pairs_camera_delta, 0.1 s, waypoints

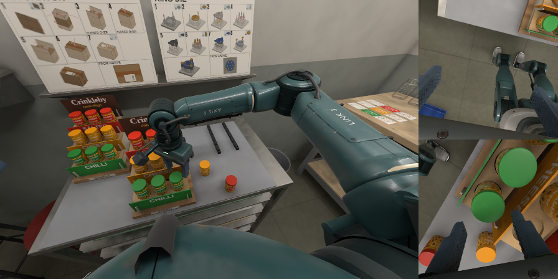R -104 98 457, 0 73 68, -89 -32 34, 56. L -353 47 176, 0 73 68, 96 -18 19, 110. Base. Head -15 43. Camera 548, 0 -73 -68

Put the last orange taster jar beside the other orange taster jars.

R: position x=+42 y=-24 z=+39 rotation rx=+0.2 ry=+5.4 rz=+5.7 | L: position x=+0 y=+0 z=+0 | base forward=+0 left=+0 turn_left=+0.0 | head pan=-0.3 tilt=+0.0
